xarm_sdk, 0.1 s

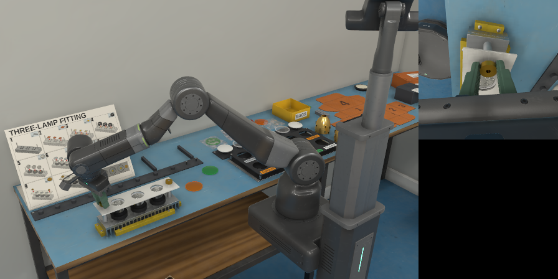R 403 550 112, 6 -22 -97, 97 25 0, 23. Base. Camera -808 946 975, 74 -50 -46, -56 -83 -1
arm.set_servo_cartesian([402.7, 550.1, 112.3, 179.8, 13.0, 104.6])
arm.set_gripper_position(181)
base.move(0.0, 0.0, 0.0)

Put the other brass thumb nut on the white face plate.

arm.set_servo_cartesian([402.4, 550.4, 111.0, 179.8, 12.9, 104.6])
arm.set_gripper_position(135)
base.move(-0.1, -0.1, 0.0)
